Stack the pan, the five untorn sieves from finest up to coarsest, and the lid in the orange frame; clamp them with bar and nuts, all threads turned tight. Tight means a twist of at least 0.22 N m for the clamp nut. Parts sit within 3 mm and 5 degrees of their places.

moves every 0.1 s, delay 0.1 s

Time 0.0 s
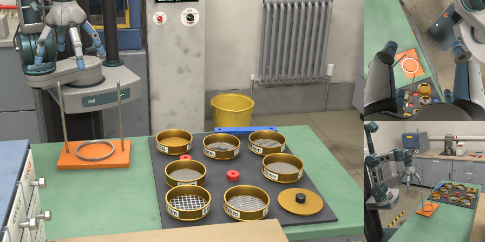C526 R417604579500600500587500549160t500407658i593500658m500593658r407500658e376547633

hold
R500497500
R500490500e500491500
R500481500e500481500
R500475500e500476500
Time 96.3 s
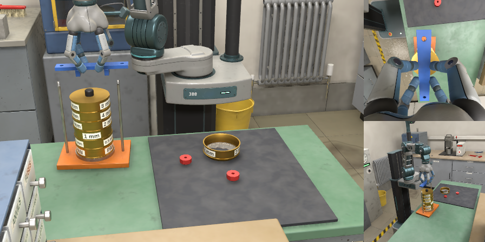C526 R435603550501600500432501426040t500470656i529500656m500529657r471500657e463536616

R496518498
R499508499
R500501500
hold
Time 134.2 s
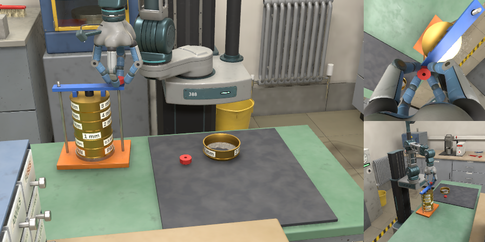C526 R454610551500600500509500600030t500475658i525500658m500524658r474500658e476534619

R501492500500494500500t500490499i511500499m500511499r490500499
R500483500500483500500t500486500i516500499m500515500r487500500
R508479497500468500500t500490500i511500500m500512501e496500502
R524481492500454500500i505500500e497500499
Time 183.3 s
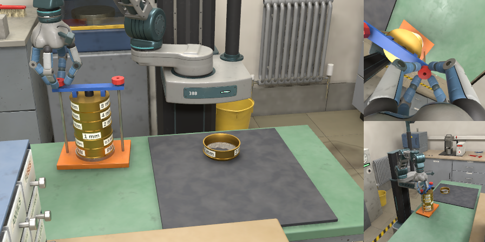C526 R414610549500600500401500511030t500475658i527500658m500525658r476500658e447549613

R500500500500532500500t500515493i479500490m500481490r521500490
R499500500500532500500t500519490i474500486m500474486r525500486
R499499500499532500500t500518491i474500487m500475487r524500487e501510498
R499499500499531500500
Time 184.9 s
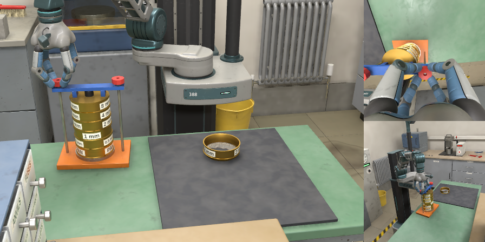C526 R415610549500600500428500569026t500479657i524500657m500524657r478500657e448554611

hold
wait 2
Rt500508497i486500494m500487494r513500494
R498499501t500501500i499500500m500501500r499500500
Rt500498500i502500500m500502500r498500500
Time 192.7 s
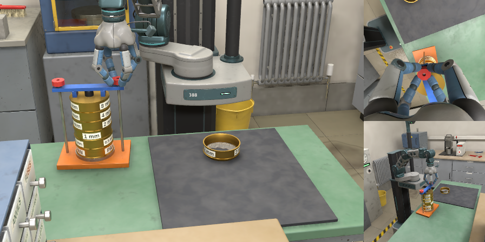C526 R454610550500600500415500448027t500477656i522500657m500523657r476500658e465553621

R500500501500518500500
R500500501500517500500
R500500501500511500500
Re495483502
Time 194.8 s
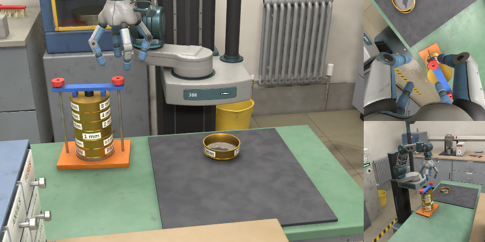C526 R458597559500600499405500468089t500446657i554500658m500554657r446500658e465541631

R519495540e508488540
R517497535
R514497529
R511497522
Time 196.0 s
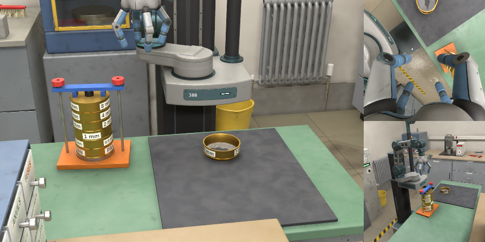C526 R470594582500600500405500468089t500446657i554500658m500554657r446500658e470535654

hold
hold
hold
hold
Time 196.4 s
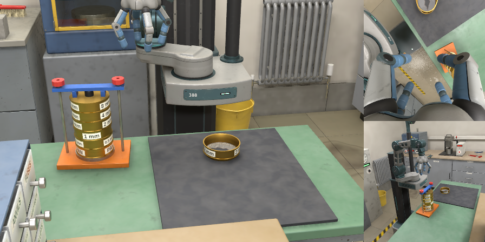C526 R470594582500600500405500468089t500446657i554500658m500554657r446500658e470535654

hold
hold
hold
hold
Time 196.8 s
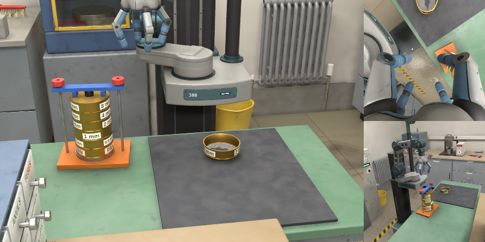C526 R470594582500600500405500468089t500446657i554500658m500554657r446500658e470535654

done
